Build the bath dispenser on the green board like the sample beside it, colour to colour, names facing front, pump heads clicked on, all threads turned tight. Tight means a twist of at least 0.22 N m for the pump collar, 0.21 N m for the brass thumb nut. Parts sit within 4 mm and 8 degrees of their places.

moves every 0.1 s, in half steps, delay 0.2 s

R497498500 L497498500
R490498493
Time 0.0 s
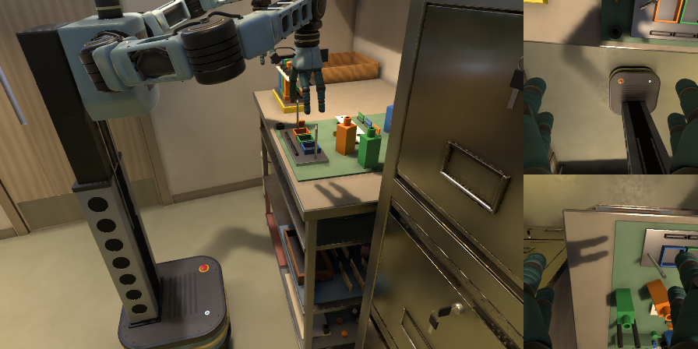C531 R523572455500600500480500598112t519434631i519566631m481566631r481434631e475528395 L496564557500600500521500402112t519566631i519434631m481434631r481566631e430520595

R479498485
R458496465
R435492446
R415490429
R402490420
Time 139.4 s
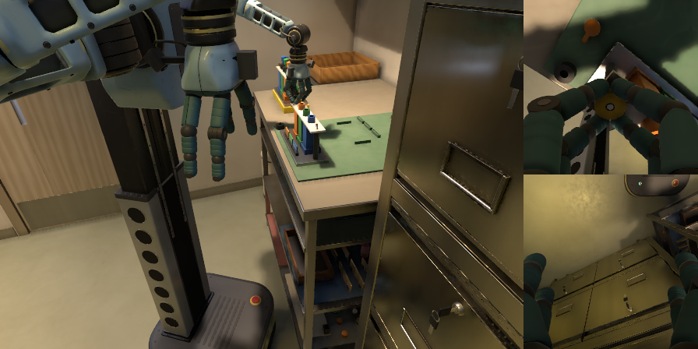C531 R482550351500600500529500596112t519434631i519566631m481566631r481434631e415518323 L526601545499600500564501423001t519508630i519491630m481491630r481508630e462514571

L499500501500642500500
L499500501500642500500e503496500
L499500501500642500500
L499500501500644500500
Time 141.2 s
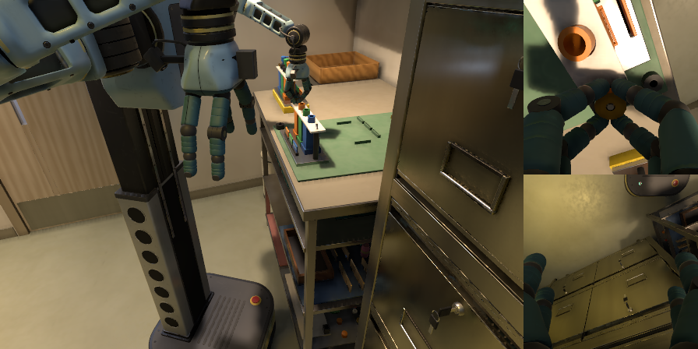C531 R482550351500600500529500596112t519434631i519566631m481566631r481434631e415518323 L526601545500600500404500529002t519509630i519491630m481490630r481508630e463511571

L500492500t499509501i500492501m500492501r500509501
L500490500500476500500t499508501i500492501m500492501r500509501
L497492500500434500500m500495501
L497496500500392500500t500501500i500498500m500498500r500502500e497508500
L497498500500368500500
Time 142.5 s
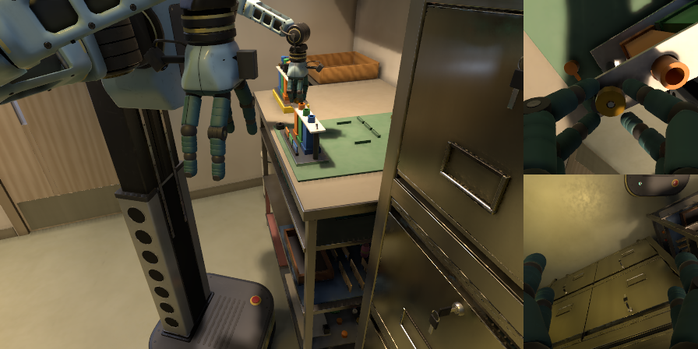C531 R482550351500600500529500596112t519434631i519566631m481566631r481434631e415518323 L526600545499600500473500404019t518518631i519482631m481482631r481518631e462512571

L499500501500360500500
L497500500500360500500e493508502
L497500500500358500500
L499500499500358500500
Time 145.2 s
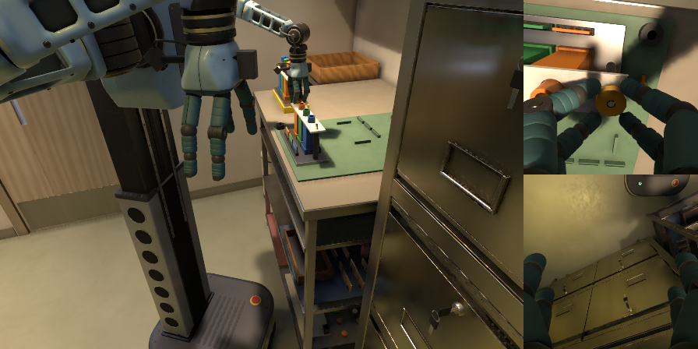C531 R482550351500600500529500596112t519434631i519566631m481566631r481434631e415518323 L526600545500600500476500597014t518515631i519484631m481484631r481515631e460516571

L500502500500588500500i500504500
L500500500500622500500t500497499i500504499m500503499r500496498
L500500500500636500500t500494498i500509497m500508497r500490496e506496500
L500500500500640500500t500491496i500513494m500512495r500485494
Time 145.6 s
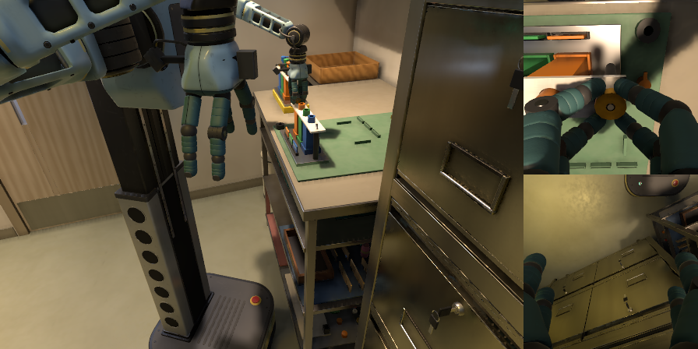C531 R482550351500600500529500596112t519434631i519566631m481566631r481434631e415518323 L526601545500600500505500600004t519510631i519489631m481489631r481511631e461516571

L500498500500642500500t500493497i500511495r500488495
L499498499500642500500t500496498i500508496m500507497r500492497e500498500
L499498499500642500500t500498499i500506498m500504499r500495498
L499498499500642500500t500499500i500504499m500502500r500497499
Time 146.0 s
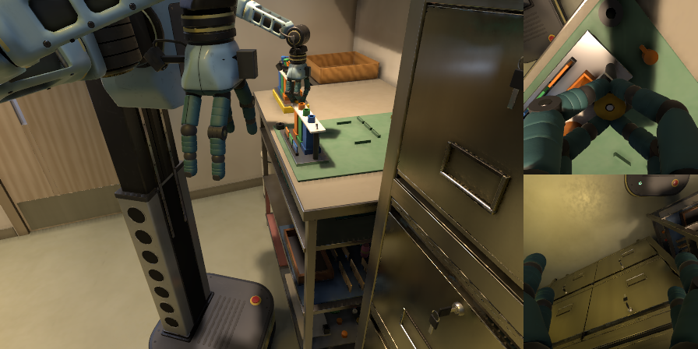C531 R482550351500600500529500596112t519434631i519566631m481566631r481434631e415518323 L526602545500600500568500574000t519506630i519492630m481492629r481506630e462515571

L497498500500642500500t499500500i500503499m500501500r500498499
L497498500500642500500t499501500i500502499r500499499e500494500
L497500500500642500500i500502499m500501500r500499500
L499500501499642499500t500501500i500501500m500499500r500499500
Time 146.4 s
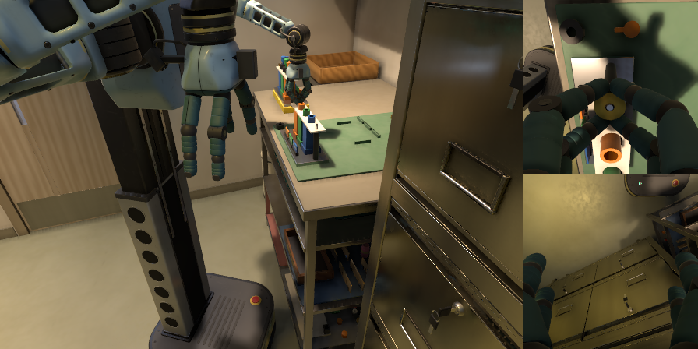C531 R482550351500600500529500596112t519434631i519566631m481566631r481434631e415518323 L526601545500600500600500502000t519507630i519491630m481492630r481507630e462514571

L499500501499642499500e504496499
L500498500500642500500t500499500i500502499m500501499r500498499
L500500500500642500500m500501500
L500500500500642500500e503498500
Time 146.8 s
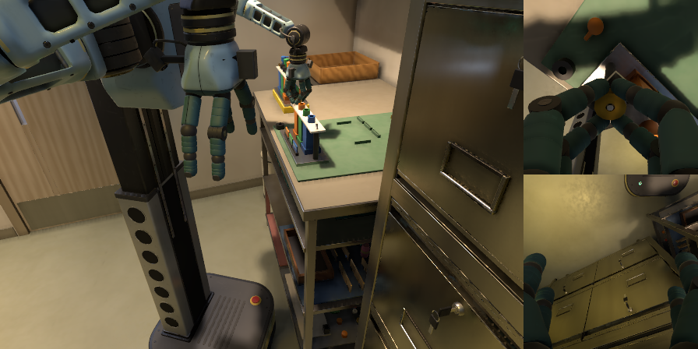C531 R482550351500600500529500596112t519434631i519566631m481566631r481434631e415518323 L526601545500600500570500429001t519508630i519491631m481491630r481508631e462513571

L499500501500642500500
L499498501500642500500t500501500i500501500m500499500r500499500
L500500500500642500500e503496500
L500500500500642500500r500499500
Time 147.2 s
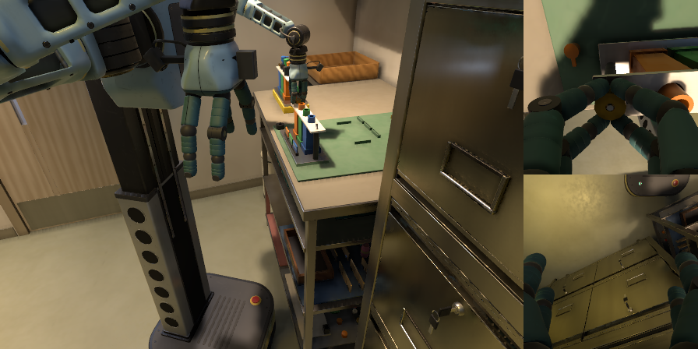C531 R482550351500600500529500596112t519434631i519566631m481566631r481434631e415518323 L526602545500600500497500400000t519507630i519491630m481492630r481508630e463512571

L500500500499642499500
L500500500500642500500t499499500i500502499m500501500r500498499e500498500
L500500500500642500500r500497499
L500500500500642500500i500503499
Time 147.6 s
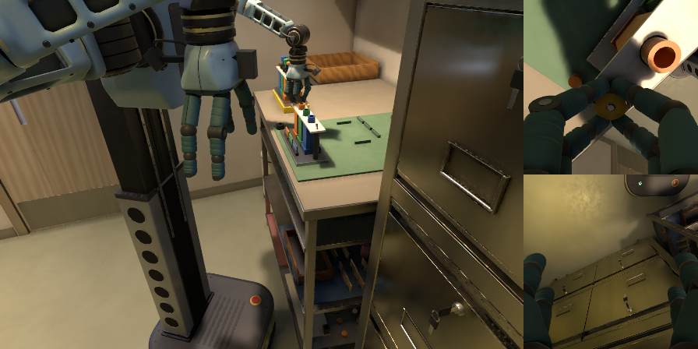C531 R482550351500600500529500596112t519434631i519566631m481566631r481434631e415518323 L526602545500600500426500433001t519508630i519491631m481492630r481508631e463511571

L500500500500634500500i500502499e500498500
L500500500500598500500i500501500r500498499
Lt499500500m500499500r500499499
Li500499500
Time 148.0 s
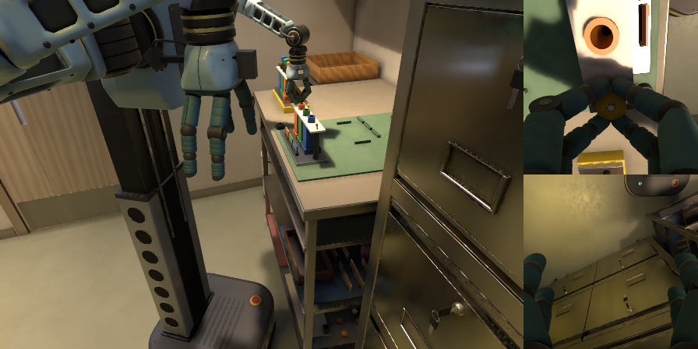C531 R482550351500600500529500596112t519434631i519566631m481566631r481434631e415518323 L526602545500600500400500507000t519508630i519492630m481492630r481508631e463511571

Lm500498501r500499500
hold
Lr500499500
Lt500501500r500500499
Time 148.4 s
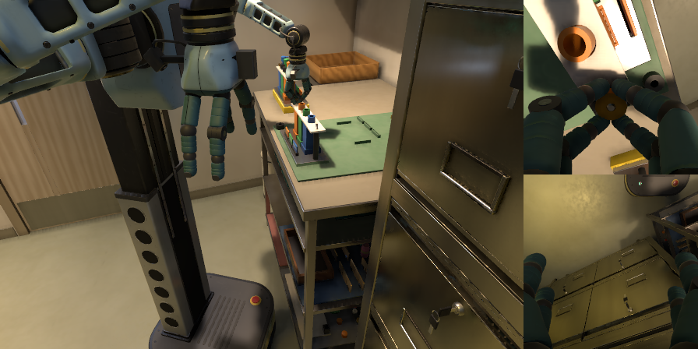C531 R482550351500600500529500596112t519434631i519566631m481566631r481434631e415518323 L526602545500600500404500530001t518508631i519491630m481492630r481509631e463511571

L499500501t500504500i500496500m500495500r500504500
L499496501t500508501i500493501m500492501r500508501
L499492501t500508501i500492501m500492501r500508501
L497490500500476500500t500508501m500494501r500507501
L497492500500434500500t500505500r500504500
L497496500500394500500t500502500
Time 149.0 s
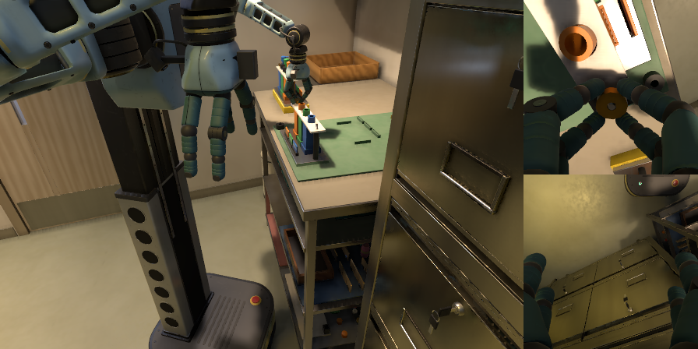C531 R482550351500600500529500596112t519434631i519566631m481566631r481434631e415518323 L526601545500600500404500529012t519515631i519486631m481486631r481514631e463511571

L497498500500370500500t500499500m500499500e500506500
L499500499500362500500
L499500499500360500500
L497500500500360500500e500508500
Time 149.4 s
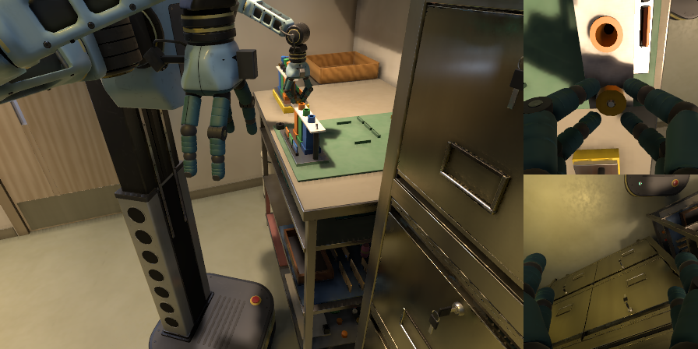C531 R482550351500600500529500596112t519434631i519566631m481566631r481434631e415518323 L526600545500600500404500473019t519518631i519483631m481483631r481518631e463511571

L499500501500360500500
L499498501500360500500
L499498501501360499500e497506500
L499498499501360499500
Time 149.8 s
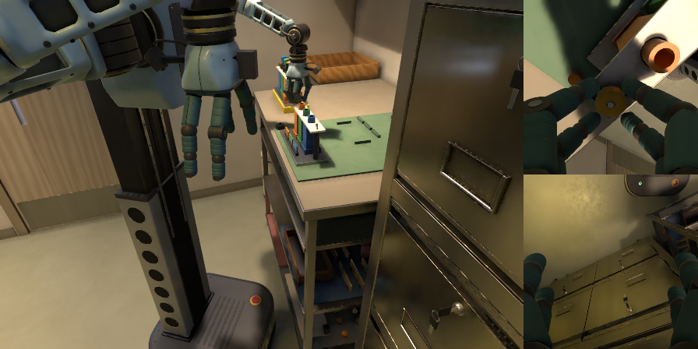C531 R482550351500600500529500596112t519434631i519566631m481566631r481434631e415518323 L526600545499600500444500417019t519517631i519483631m481482631r481518631e463512571

L499500499501360499500
L497500500500360500500e493506502
L497500500500360500500
L499498501500360500500
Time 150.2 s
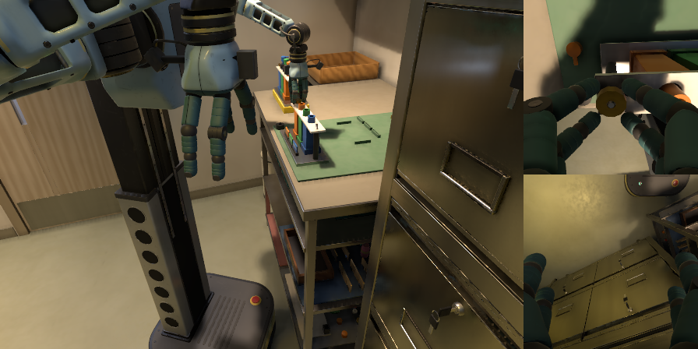C531 R482550351500600500529500596112t519434631i519566631m481566631r481434631e415518323 L526600545500600500520500402019t519517631i519483631m481482631r481518631e462512571

L500498500500360500500e493508502
L500500500500360500500
L499500499500360500500
L497500500500360500500
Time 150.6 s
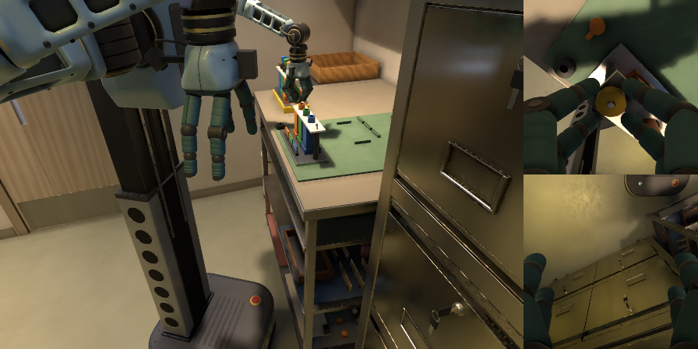C531 R482550351500600500529500596112t519434631i519566631m481566631r481434631e415518323 L526600545500600500584500446019t519517631i519483631m481482631r481518631e462513571

L497500500500360500500e497506500
L497500500500360500500
L497498500500360500500
L497498500500360500500e494508500
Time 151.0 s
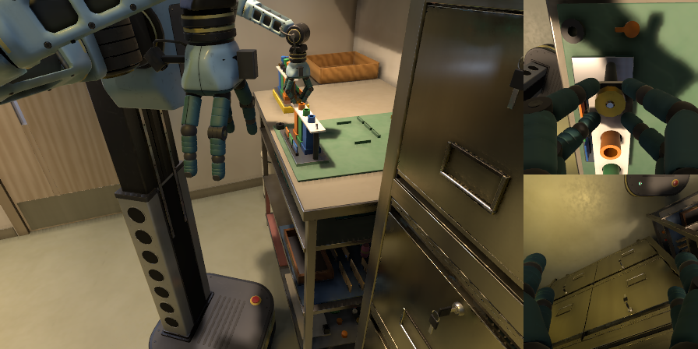C531 R482550351500600500529500596112t519434631i519566631m481566631r481434631e415518323 L526600545500600500597500523019t519517631i519483631m481482631r481518631e461514571

L499498499500360500500
L500500500500360500500
L500500500500360500500e496508501
L500500500500384500500
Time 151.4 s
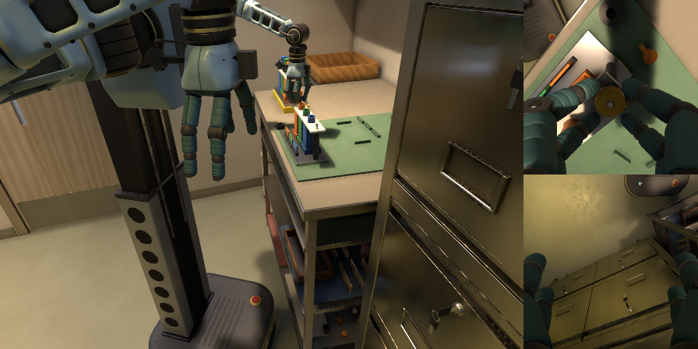C531 R482550351500600500529500596112t519434631i519566631m481566631r481434631e415519323 L526600545500600500543500590019t519517631i519483631m481482631r481518631e460515571

L499500499500426500500
L497500500
hold
L499498501500498500500
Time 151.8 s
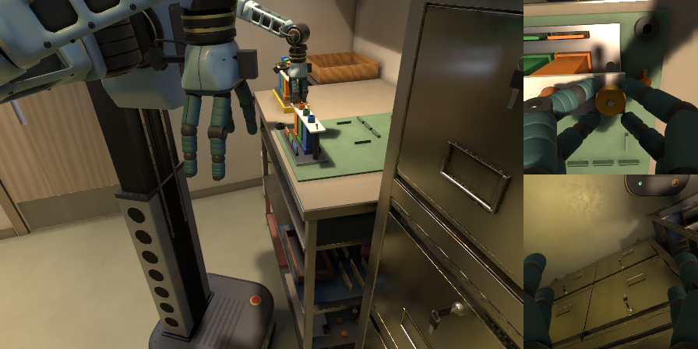C531 R482550351500600500529500596112t519434631i519566631m481566631r481434631e415518323 L526600545500600500486500599019t519517631i519483631m481482631r481518631e460516571

hold
Lt500494500i500506500m500506500r500495500
L497502500
L497504500t500494500r500495500
L497506500t500496500i500504500m500505500r500495500
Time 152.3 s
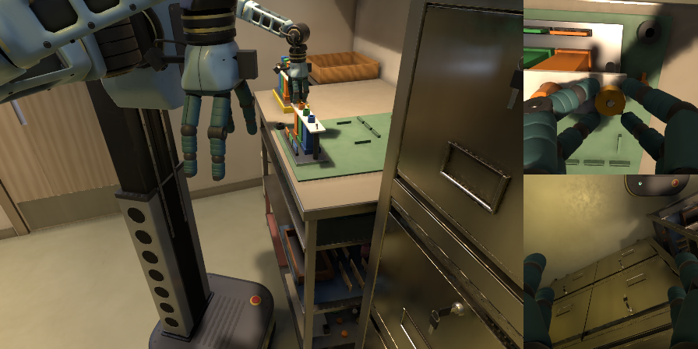C531 R482550351500600500529500596112t519434631i519566631m481566631r481434631e415518323 L526600545500600500481500598014t519515632i519485631m481484631r481516631e460516571

L499506499500508500500t500496498i500505498m500505498r500495498
L500504500500544500500t500493497i500510496m500510496r500491496
L500504500500586500500t500494497m500508496
L500502500500620500500e506498500
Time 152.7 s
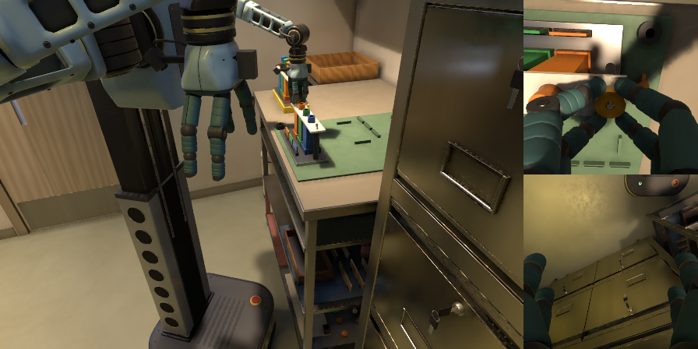C531 R482550351500600500529500596112t519434631i519566631m481566631r481434631e415518323 L526601545500600500482500598006t519510631i519489631m481489631r481512631e461516571

L499500501500634500500i500509496m500506497r500493497
L499500501500638500500t499496498i500509496m500507497r500493497
L499500501500638500500t499495498i500510496m500508497r500492497e500498500
L499500501500638500500i500511495m500509496r500491496
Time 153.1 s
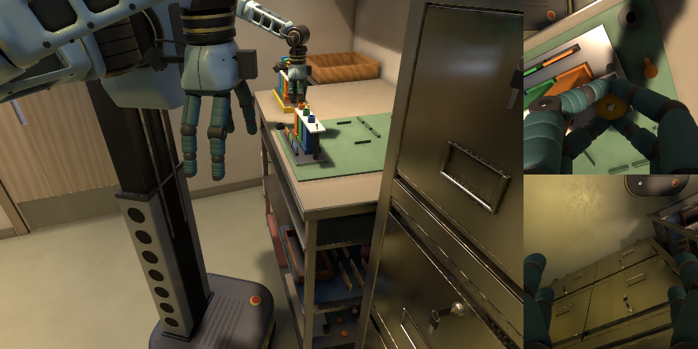C531 R482550351500600500529500596112t519434631i519566631m481566631r481434631e415518323 L526602545500600500546500589000t519506629i519492630m481493629r481508629e461515571

L499498501500640500500
L499498501500640500500i500510496m500508497r500492497
L499500501500640500500i500509496m500507497r500493497e503496500
L499500501500638500500t500497499i500508497r500494498
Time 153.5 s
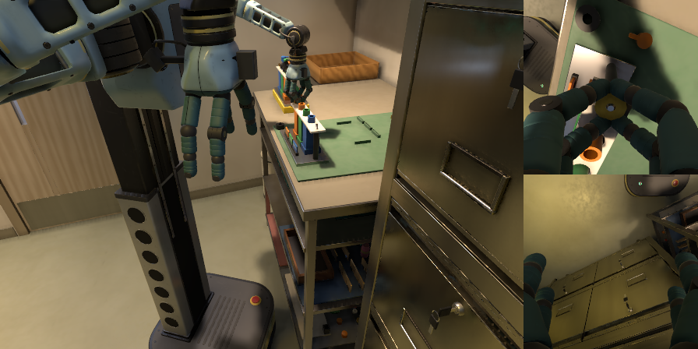C531 R482550351500600500529500596112t519434631i519566631m481566631r481434631e415518323 L526602545500600500592500539000t519506629i519493630m481494629r481507629e462515571

L499500501499638499500i500507497m500505498r500495498
L499500501499638499500t499498499i500506497e501498499
L500500500500640500500i500505498m500504499r500496499
L500500500500640500500t499499500m500503499r500497499
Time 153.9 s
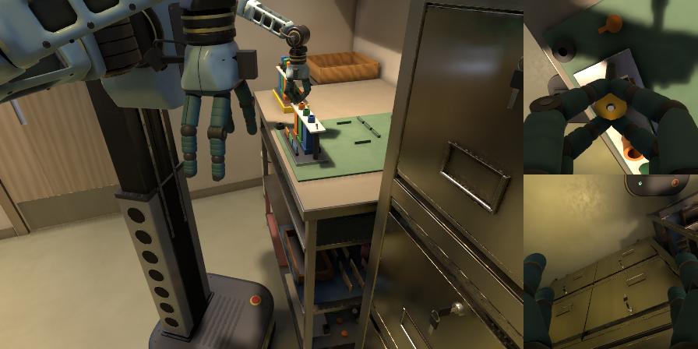C531 R482550351500600500529500596112t519434631i519566631m481566631r481434631e415518323 L526602545500600500592500461000t519506629i519493630m481494629r481508629e462513571

L500500500500640500500i500504498m500502499
L500500500500638500500i500504499r500497499e503496500
L500500500500638500500t499500500i500503499r500498499
L500500500500640500500i500502499m500501500r500499500
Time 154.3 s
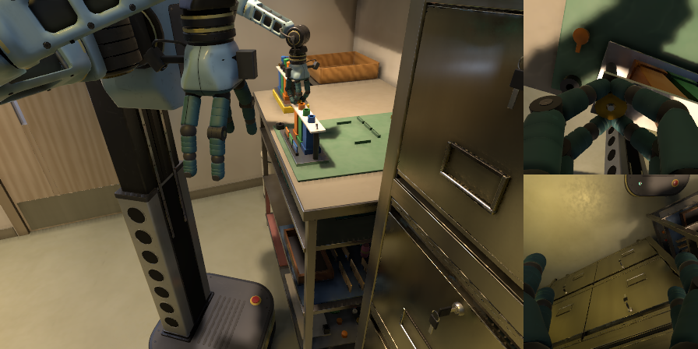C531 R482550351500600500529500596112t519434631i519566631m481566631r481434631e415518323 L526602545500600500537500407000t519507630i519492630m481494630r481508630e463512571

L499500501500640500500t500501500i500501499m500500501r500500501e500496500
L499500501500640500500i500501500m500499501
L500500500500638500500r500501500
L499502499499638501500t499501501i500501500m500498500e503498500
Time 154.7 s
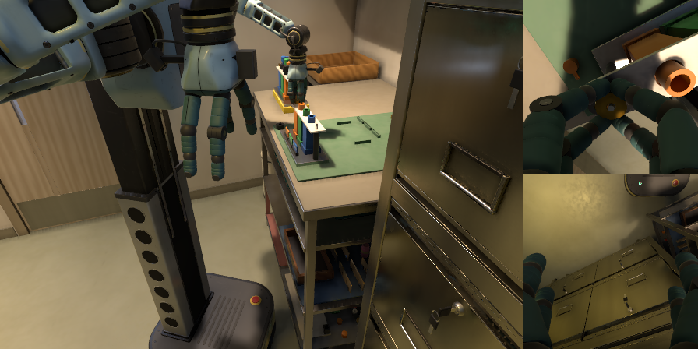C531 R482550351500600500529500596112t519434631i519566631m481566631r481434631e415518323 L526602545500600501460500408000t519507630i519492630m481493630r481509630e463512571

L499500499499638501500i500501500
L497500500500640500500i500499500
L499500501500632500500e500498500
L499500501500596500500t500501500
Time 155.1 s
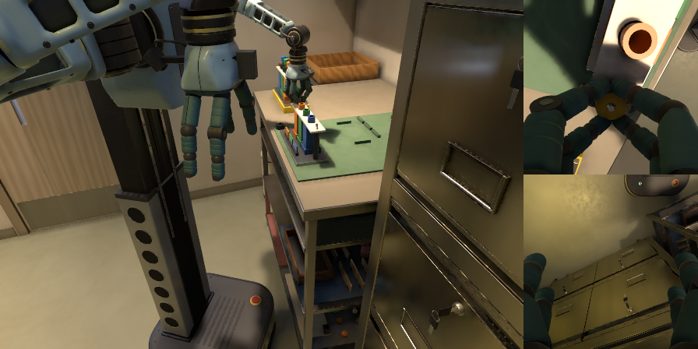C531 R482550351500600500529500596112t519434631i519566631m481566631r481434631e415518323 L526602545500600500407500464000t519508630i519492631m481493630r481509630e464511571

Lr500501501
hold
L497500500500504500500i500502499r500499500
Lt499499500i500504499m500501500r500497499
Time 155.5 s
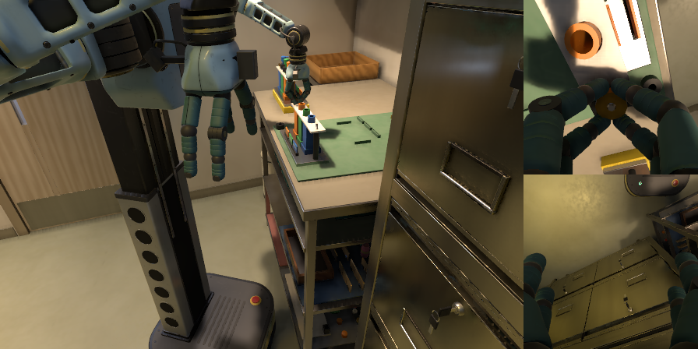C531 R482550351500600500529500596112t519434631i519566631m481566631r481434631e415518323 L526602545500600500403500523001t519508630i519491631m481493630r481510630e464511571

Lm500502500
Lt499501500i500502499m500499500r500499499
Lt500508501i500494500m500492501r500506500
Lt500515501i500485501m500484501r500514501
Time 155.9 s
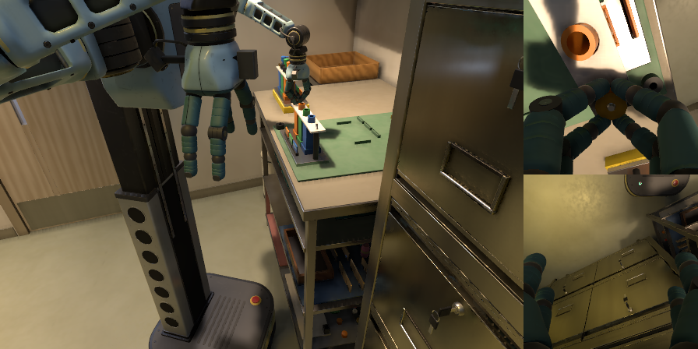C531 R482550351500600500529500596112t519434631i519566631m481566631r481434631e415518323 L526602545500600500403500525000t519508630i519491631m481493630r481510630e464511571

L499500501t500517501i500483501m500482501r500516501
L500496500500494500500t500514500i500486501m500486501
L500486500500482500500i500492500
L499476499500460500500t500502500m500497500
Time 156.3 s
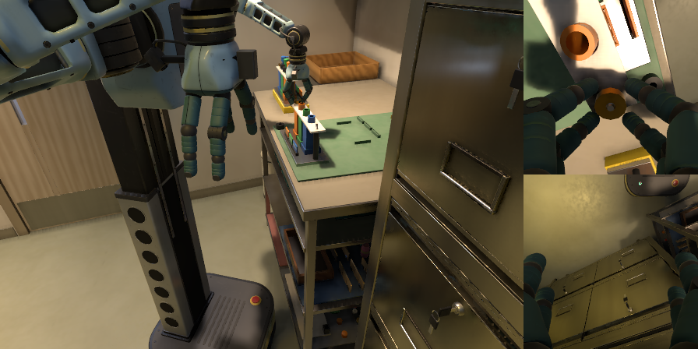C531 R482550351500600500529500596112t519434631i519566631m481566631r481434631e415518323 L526602545500600500403500524031t519524631i519477631m481477631r481523631e464511571

L496470499500434500500
L494472497499408501500
L491480497499386504500e486502500
L490490496499374507500e497506500
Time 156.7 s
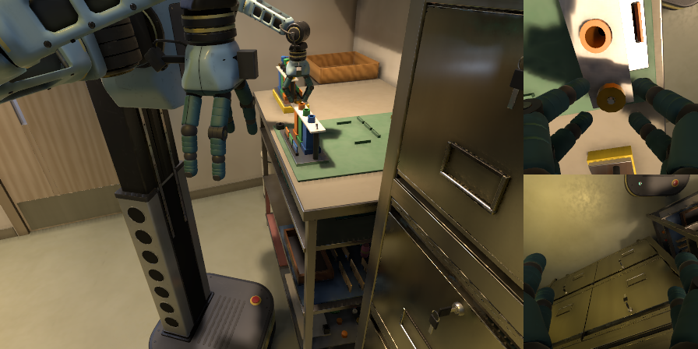C531 R482550351500600500529500596112t519434631i519566631m481566631r481434631e415518323 L526598545500600500400500500037t519527631i519474631m481474631r481526631e462510571

L489496495499368507500i500501500e497508500
L489498495502366507500e500504500
L489498495503364508500e496502501
L489496495504364510500e503502500
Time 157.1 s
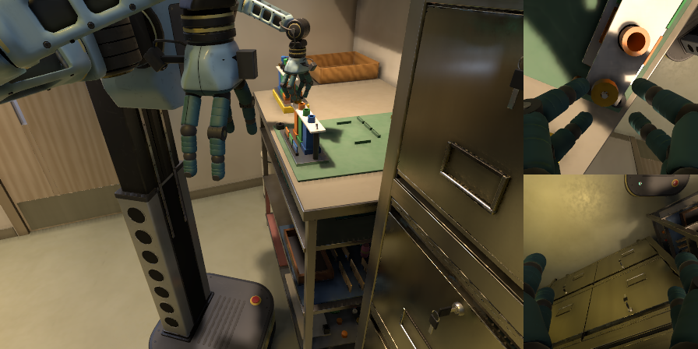C531 R482550351500600500529500596112t519434631i519566631m481566631r481434631e415518323 L524596544497600498431496428036t519526631i519474631m481474631r481526631e461510571

L489496495504364510500e500504500
L490500496506372508500
L491504497506384506500
L494512497506406506500
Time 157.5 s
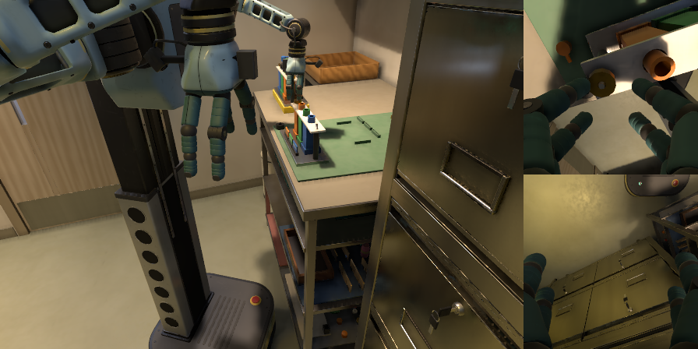C531 R482550351500600500529500596112t519434631i519566631m481566631r481434631e415518323 L523596543493600497491496400036t519526631i519474631m481474631r481526631e461511571

L496520499504430504500
L496524499503456503500
L497524500501476501500
L499516499
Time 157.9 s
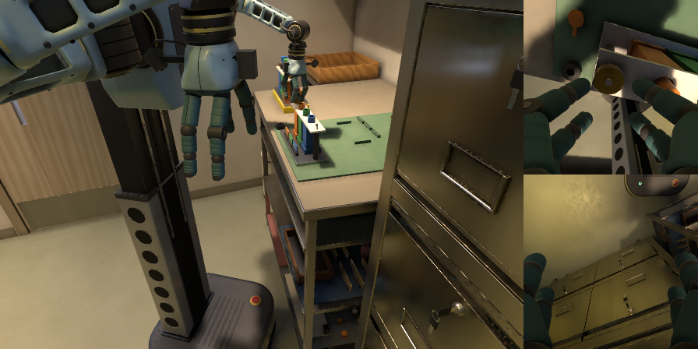C531 R482550351500600500529500596112t519434631i519566631m481566631r481434631e415518323 L522599543492600496545500411036t519526631i519474631m481474631r481526631e462511571

hold
L497504500
hold
hold
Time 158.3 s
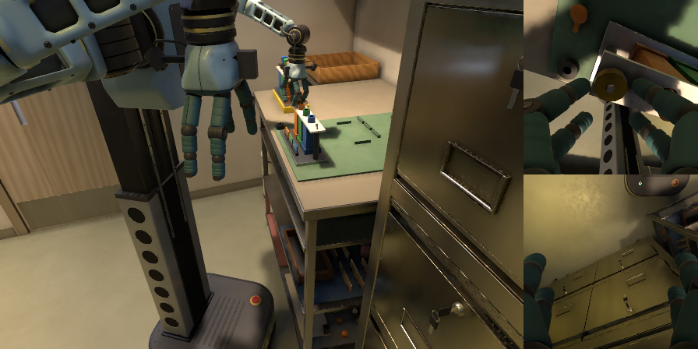C531 R482550351500600500529500596112t519434631i519566631m481566631r481434631e415518323 L522601542492600496549500413036t519526631i519474631m481474631r481526631e463511571

hold
L500498500t500494500i500505500m500505500r500495500
L500496500
Lt500494500i500505500m500505500r500495500
Lt500494500i500506500m500505500r500495500
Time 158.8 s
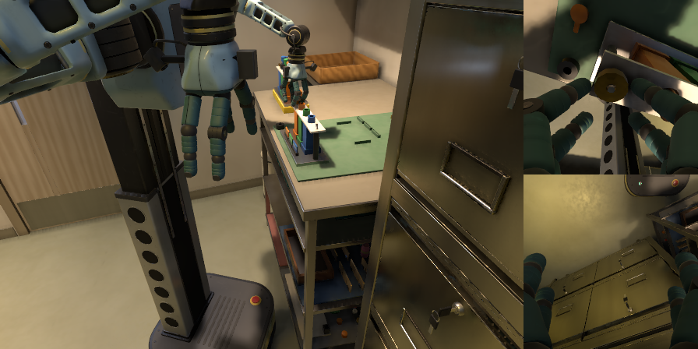C531 R482550351500600500529500596112t519434631i519566631m481566631r481434631e415518323 L522601542492600496549500413029t519522631i519477631m481477631r481523631e463511571

Lt500499500i500501500m500505500r500495500
L499498501501502499500t500500499m500505500r500495500
Lm500505500r500495500
Lm500505500r500495500
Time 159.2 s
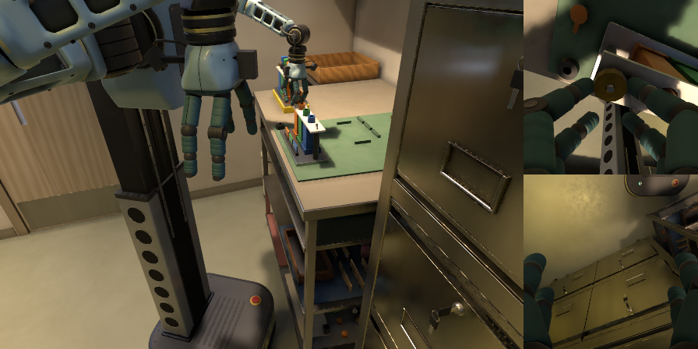C531 R482550351500600500529500596112t519434631i519566631m481566631r481434631e415518323 L522601542492600496549500413027t519521632i519478632m481482631r481519631e463511571

Lm500505500r500495500
L499500499m500505500r500495500
Lm500505500r500495500
L497500500500504500500m500505500r500495500
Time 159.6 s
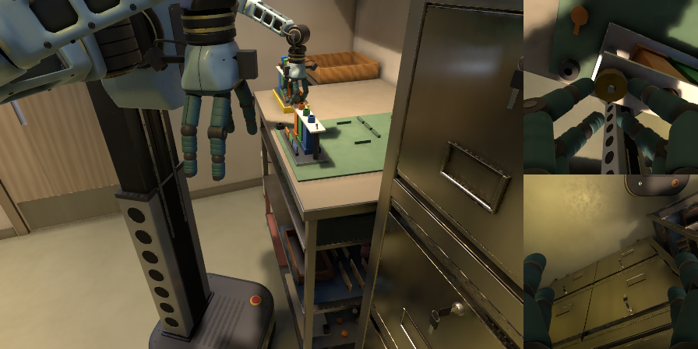C531 R482550351500600500529500596112t519434631i519566631m481566631r481434631e415518323 L522601543493600496548500412028t519522631i519478632m481488631r481513631e463511571

L497500503500520500500m500505500r500495500
L494498506500540500500m500505500r500495500e497504500
L494498509500556500500t500493498i500512496m500509495r500490495
L494498509500564500500t500480492i500532485m500527482r500473482
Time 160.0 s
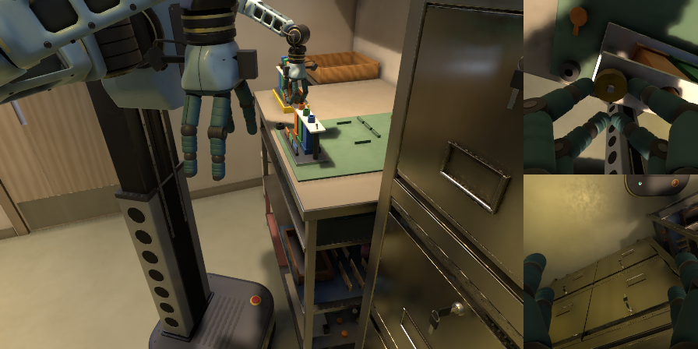C531 R482550351500600500529500596112t519434631i519566631m481566631r481434631e415518323 L522601543492600497543500410028t519522631i519478632m481492631r481508631e463511571

L496500510500566500500t500469483i500545469m500539465r500461465
L499500510500568500500t500467481i500547465m500541461r500459461
L499498510500568500500
L499498510500568500500
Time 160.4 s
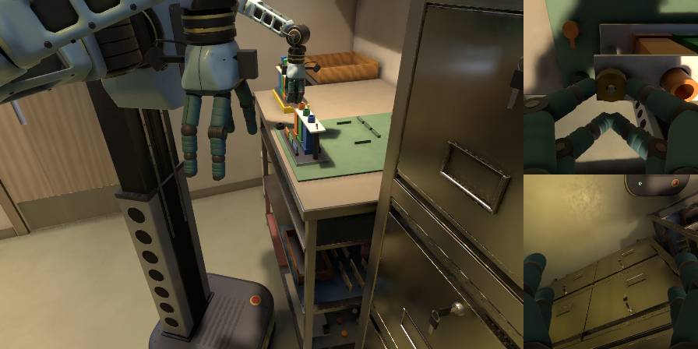C531 R482550351500600500529500596112t519434631i519566631m481566631r481434631e415518323 L521601544491600500509500400021t519519630i519482630m481495630r481505630e463511571

L502498510500566500500e496502501
L502498510499566499500
L502498510499566499500
L504498510500568500500
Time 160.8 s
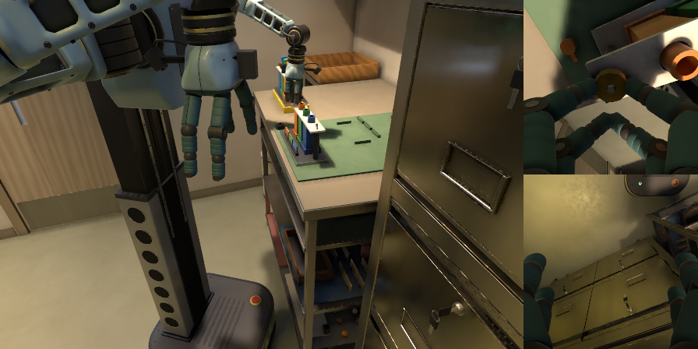C531 R482550351500600500529500596112t519434631i519566631m481566631r481434631e415518323 L522601546492600503471500404020t519518629i519482630m481495630r481504630e464510571

L504498510500568500500
L506498508500568500500
L506498508500568500500
L507498507500566500500e500500500
